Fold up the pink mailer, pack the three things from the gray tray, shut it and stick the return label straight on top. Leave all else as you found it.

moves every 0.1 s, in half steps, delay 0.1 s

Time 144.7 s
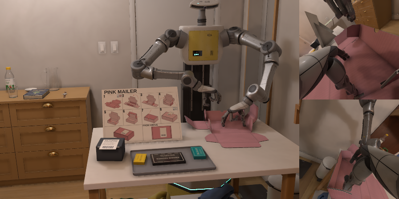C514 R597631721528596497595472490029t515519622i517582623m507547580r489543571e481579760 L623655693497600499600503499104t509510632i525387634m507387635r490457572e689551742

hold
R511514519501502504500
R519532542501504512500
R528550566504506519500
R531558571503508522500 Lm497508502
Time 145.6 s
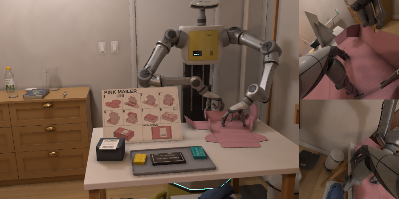C514 R604648733508600499598492483029t515519622i517582623m507547580r489543571e491595765 L623655693497600499600503499104t509510632i525387634m507387635r490457572e689551742

R498486441 Lm497508503
R498478448i499502500
R500470478
R499464513i499502500
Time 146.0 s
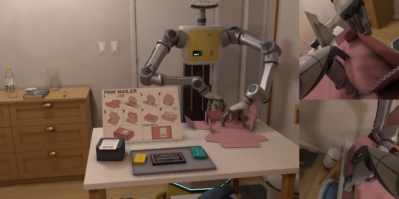C514 R604644723508600498598492483029t515519622i517582623m507547580r489543571e494589758 L623655693497600499600503499104t509510632i525387634m507387635r490457572e689550742

R500466532
R499472530
R500482517
hold
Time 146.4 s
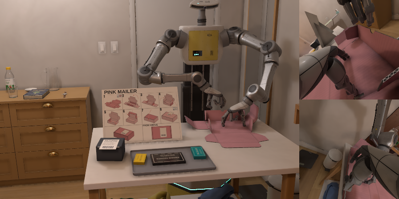C514 R603638729507600498598492483029t515519622i516583623m507547580r489543571e492589760 L623655693497600499600503499104t509510632i525387634m507387635r490457572e689551742

Ri500499500
hold
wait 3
R497502499 Lm497509502
hold
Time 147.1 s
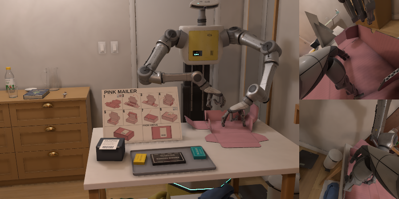C514 R604638729507600498598492483029t515519622i516582623m507547580r489543571e492589759 L623655693497600499600503499104t509510632i525387634m507387635r490457572e689551742

hold
hold
hold
hold
hold
hold
hold
hold
Lm498509503
hold
hold
hold
hold
hold
hold
hold
hold
hold
hold
hold
hold
hold
hold
Lm497510502
hold
hold
hold
hold
hold
hold
Lm497510503
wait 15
Lm497510502
Rt500498501i500503501
Rt497488507i500518502m499503510r500500506
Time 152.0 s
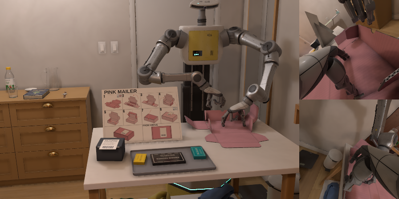C514 R603638729507600498598492483029t515519622i516582623m507547580r489543571e492589760 L623655693497600499600503499104t509510632i525387634m507387635r490457572e689551742

Rt494470508i503540498m498528534r498510528
Rt493456500i505544493m499570538r497548548
Rt494454485i507539487m501583521r498591532
Ri506523489m502563499r498581510
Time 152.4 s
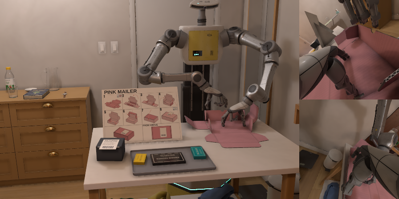C514 R603638729507600498598492483104t508482629i520626621m505593622r485569615e492589760 L622655693497600499600503499104t509510632i525387634m507387635r490457572e689551742

Rr503548491
Rm500513494r503516492
Rr503510494
R494498499502502499500 L503518505m497510503
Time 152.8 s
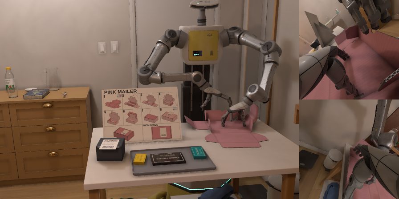C514 R603638729507600498598492483104t506461616i525642612m506640614r488638612e492589760 L622655693497600499600503499104t509510632i525387634m507387635r490457572e689551742

R480492499507508495500 L502502511503494493500
R463486496513514491500 L502492521503488493500
R453482488520520486500 L502492535501478494500t500499500
R455482480523524484500 L501494548499472496500t499503500
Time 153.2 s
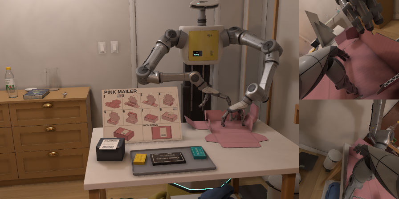C514 R600637728511599502597490477104t506461615i525642612m506642613r489643609e487588762 L622654694498600500600502503101t509506633i525387634m504391637r490457572e690548742

R461484468522526483500 L498496554501470497500t499504500m501501500
R467490462524526481500 L498502547502476499500m501498499
R471494454524526481500 L500518529500486500500m503493498
R475496449525526483500 L501526512500494500500m502492498
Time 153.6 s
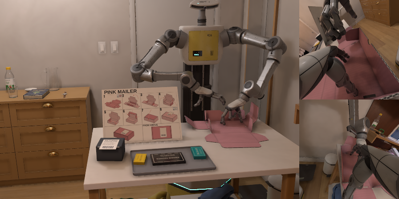C514 R592634722524596516590484459104t506461615i525642612m506642613r489644608e480585766 L622653703500600500598500522103t509510633i525387634m504395638r490457572e698545745

R479496449523526484500 L502524506m503492499
R482498449523526484500 Lm503491500
R485500450522526483500 Lm503491500
R486502451522526483500 Lm503490501
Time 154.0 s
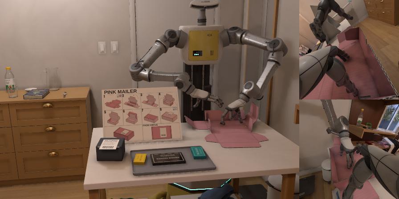C514 R588632712539588526578483440104t506461615i525642612m506642613r489644608e478584766 L622655704498600498597503525104t509510633i525387634m505393634r490457572e700548747

R486500451522526483500 Lm503489501
R487502453522526483500 Lm503488501
R489502456522526483500 Lm503487501
R492502460525526483500 Lm503486500
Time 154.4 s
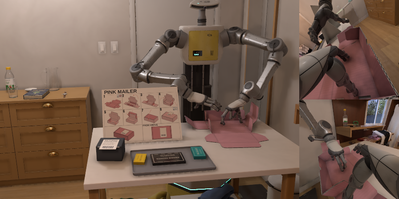C514 R586632702555577531563485424104t506461615i525642612m506642613r489644608e480586767 L622654704498600498597503526104t509510633i525387634m506392635r490457572e701548747

R492502460525526483500 Lt500501500m503486500
R493504461522526483500
R493506466522528483500
R494504470522528483500 Lm501496500
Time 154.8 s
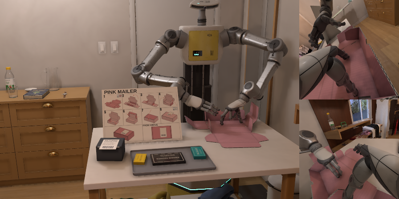C514 R585632693572562532545494411104t506461615i525642612m506642613r489644608e483590768 L622655704498600498597503525104t509511633i525387634m509381635r490457572e700548747

R494504473523526484500 Lm500497500
R495504475522526483500 Lm500499500
R496506476522526483500 Lm500500501
R495506479522526483500 Lm500501501
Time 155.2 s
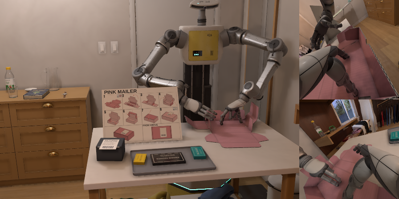C514 R585633687584548526527505404104t506461615i525642612m506642613r489644608e485593769 L622655704498600498597502525104t509511633i525387634m508381634r490457572e700548747

R499504484522526483500 Lm499502501
R498504487524526481500 Lt500499500m499503501
R499506488525526483500 Lm499504502
R502510492521526485500 Lt500498501m499505502
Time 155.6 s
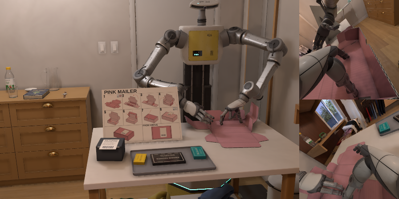C514 R584633683592535518513517402104t506461615i525642612m506642613r489644608e486596771 L622655704498600498597502525104t509512633i525387634m507382634r490457572e700548747

R516516499515522487500 Lm499506502
R533524509512514489500 Lt500497501m500507502
R545528516504508495500 Lt500497501m500508502
R543524524496504498500 Lt500496501m500509502
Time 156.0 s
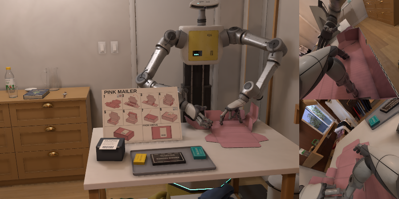C514 R587636682597524508501529404104t506461615i525642612m506642613r489644608e491604776 L622655704498600498597502525104t509512632i525387634m507382634r490457572e700548747

R527508535488500501500 Lm500510503
R509490542483500500500 Lm499511503
R503484544480500499500 Lt501495501m499512503
R503484547480500499500r499496503 Lt501495502m499513503
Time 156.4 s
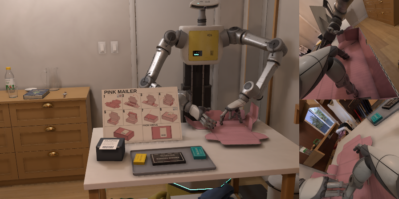C514 R593638689597524505500521402104t506461615i525642612m506642613r489647606e495612786 L621655704498600499597503524104t509512632i525387634m508383634r490457572e700548747

R505484553480500499500r499494504 Lt501494502
R503486561483500500500r499493505 Lm498513503
R504490565487500499500r499491506 Lt501493502m497513503
R504498565r498491507 Lm496514503
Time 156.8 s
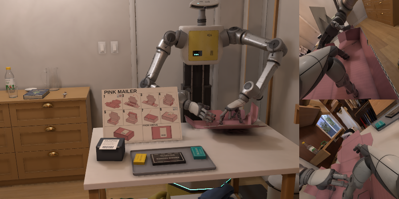C514 R593634699597525502500506400104t506461615i525642612m506642613r491648604e494617798 L621655705497600499597503524104t509512632i525387634m509384635r490457572e700548747

R503504561r497490507 Lt501493502m496515503
R503508551506500498500r495490507 Lt501493502
R503508529 Lm496516503
R503508512r494493505
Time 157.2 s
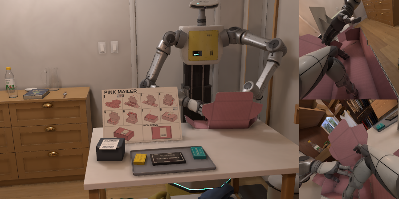C514 R593634710597525501500504400104t506461615i525642612m507642613r493642608e495620808 L621655705498600499597503523104t509511633i525387634m508384635r490457572e700548747

R502506503506500498500
Rr493497503 Lm496517502
R501506502r492498503
Rr492499502 Lt501493501m496518502
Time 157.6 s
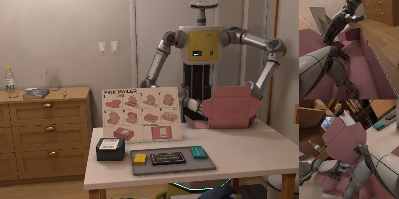C514 R593634710597525501500504400104t506461615i525642612m507642613r492640610e495620808 L621655705497600499597503523104t509510633i525387634m507385635r490457572e700548747

R502512513507502500500r491499502
R502518528507504500500r490500501
R503524532502504499500 Lt501495501
R503526522496504498500r489500501 Lm498517503
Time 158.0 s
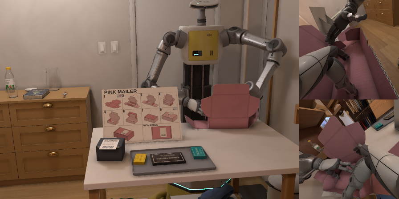C514 R593635714597525498497503400104t506461615i525642612m506643613r492641610e497622814 L621655705498600499597503524104t509510632i525387634m506387635r490457572e700548747

R502524511494502499500r489500500
R502522506494500499500r488501500
R501522504493498500500
R499524503492500498500r487500500
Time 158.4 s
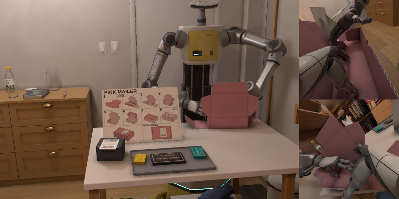C514 R594638716597525495497493400104t506461615i525642612m506643613r491643609e497622816 L621654705497600499597503524104t509509633i525387634m506388636r490457572e700548747

R499522503493500497500
R499522503496500498500r487500500 Lm499515502
hold
R498514501506500498500r487499501
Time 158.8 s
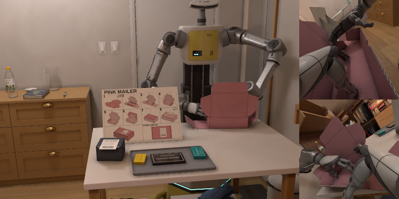C514 R594640716597525493496484401104t506461615i525642612m506643613r490643608e496622815 L621654705497600499597503524104t509509633i525387634m506388636r490457572e700548747

Lm499515502
Rr486499501
R499512498
Lm500515502
Rr486498501
hold
Rt500501500i500497503m500497503r494497503
R495512496508500497500t500504502i500494506m500494506r498494506 Lm499514502
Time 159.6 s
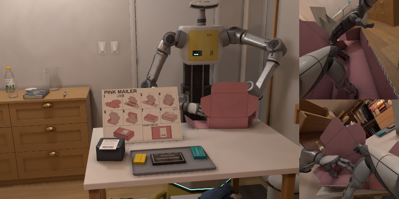C514 R594640716597525492496483401104t506461615i525642612m506643613r490643608e496622815 L621654705497600499597503524104t509509633i525387634m507388636r490457572e700548747

R491512494506500498500t501507505i500491508m500491508r498491509
R489510491504500499500t501508508i500490509m500490509r497488511
R490510490503500498500t500502504i500489509m500489509r496488511
R492510491503498498500t500497497i500489509m499488509r495487510 Lm499514501
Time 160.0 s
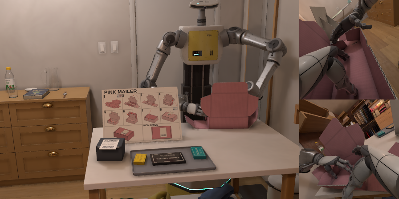C514 R592640715597525492496482402104t506467620i525633620m507634621r494637615e495621814 L621654705497600499597503524104t509509633i525387634m507388635r490457572e700548747

R492510491503498498500i500489508m499488508r494486510
R493510490503500501500t500497496i500489507m498488507r494485510
R496510491503500501500t500509507i500497500m498499499r494490506
R496512491t500511509i500500499 Lm499513502
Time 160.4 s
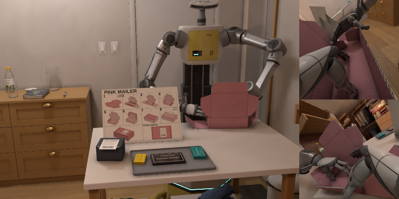C514 R590640713597524491496479402104t506463617i525620631m508620631r495626624e492619811 L621655705498600499597503524104t509510632i525387634m507388635r490457572e700548747

R496512491504498499500t500510508i500500499m498502498
R495512489503500498500t500508505r494494504
R495512489503500498500t499506502i500497501
Rt499504502i500499501 Lm500513503
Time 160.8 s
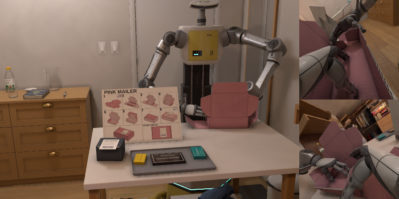C514 R589640711597524491496476403104t507474626i525618631m508621629r495619627e491618808 L621654705498600499597503524104t509509632i525387634m507388635r490457572e699548747

Rt499502500
Rt499502501
Rt499503501i500499500m499499501
Rt499504501i500498500m499498501r493498501
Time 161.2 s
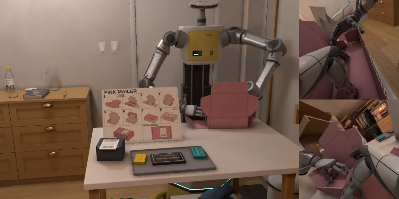C514 R589640710597523490496475403104t507477628i524617632m508620630r496617629e491617807 L621654705498600498597503524104t509509633i525387634m507387635r490457572e700548747

Rt499505502
Rt499504502i500499501
Rt500511502i500493504m498493504r493496502
Rt500514503i500491505m498491505r493493502 Lm499513502
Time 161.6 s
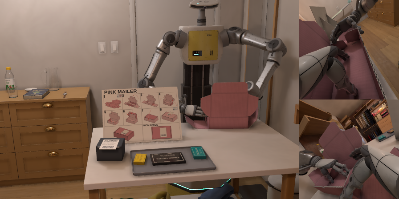C514 R589640710597523490496475403104t507480629i524615632m508619631r496616629e491617807 L621654705498600498597503525104t509509633i525387634m507387635r490457572e700548747

Rt500509501i500493503r493492502
R501510497t499506501i500495502m498493502r493491502
R499510496t499506501i500496501m498494501
R498510494t499507502i500499500
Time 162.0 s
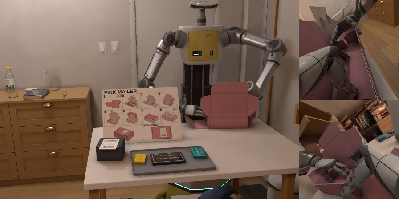C514 R589640710597523490496475403104t509489631i524605637m508613635r495612629e491617807 L621654705498600499597503524104t509509633i525387634m507387635r490457572e700548747

R498512494t499508502i500498500m499496501
R501512494t499509502i500497500m499495501r494495501
R500512493t499511502i500496500r494495501 Lm499512502
Rt499512502i500496500m498495500r494495501
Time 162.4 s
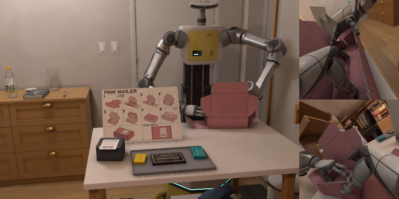C514 R589640709597523490496475403096t509492632i524602637m508608636r495608630e490617806 L621654705498600498597503524104t509509633i525387634m507387635r490457572e700548747

Rt500517504i500491499m498490499r494492501
Rt500512504i500496499m498492500r494489501
Rt500509503i500500499m498495500 Lm500512502
Rt500507502i501505499m499499500
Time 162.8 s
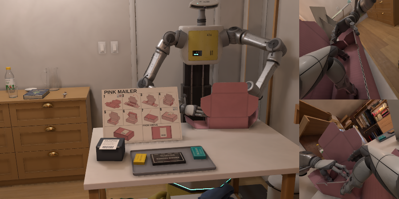C514 R589640709597523491497475403090t509491633i524593637m508602635r495606630e490617805 L621654705498600498597503524104t509509633i525387634m507387635r490457572e700548747

Rt500508502m499500500r494492502
Rt500507502i500503500
Rt500507502i500502500m498501500
Rt500511503i500499500m498500500
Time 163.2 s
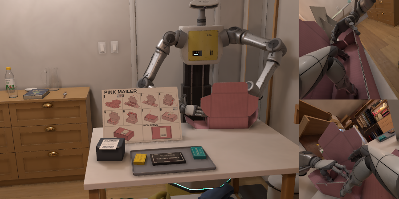C514 R589640709597523491497476403096t508488632i525599636m508601635r495605630e490616805 L621654705498600498597503525104t509509633i525387634m507387635r490457572e700548747

R501512494t500512503
Rt500512503
R500512493t500511503
R500512493t500511503
R500512493t500511503
R500512493t501513503
Rt501513503
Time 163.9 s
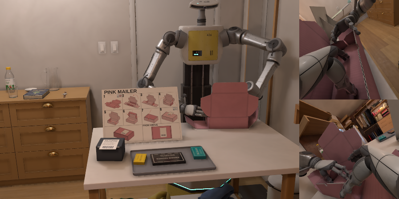C514 R588640708597523491497476403096t508487632i525598636m508601635r495604630e490616805 L621654705498600498597503525104t509509633i525387634m507387635r490457572e700548747

Rt501513503
Rt500513503m499500500
Rt500513503i500499500m499499500
Rt500515503i500498500 Lm499511501
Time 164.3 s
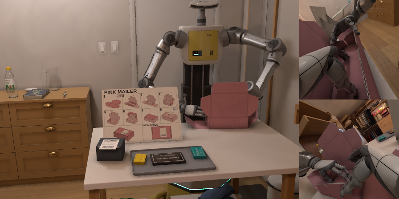C514 R589640708597523491496476403094t509489632i525598636m508601635r495603630e490617805 L621654705498600498597503525104t509509633i525387634m507387635r490457572e700548747

Rt500516504i500497500
Rt500517504m499499500
Rt500518504i500498500
Rt500520504i500498500m499498500
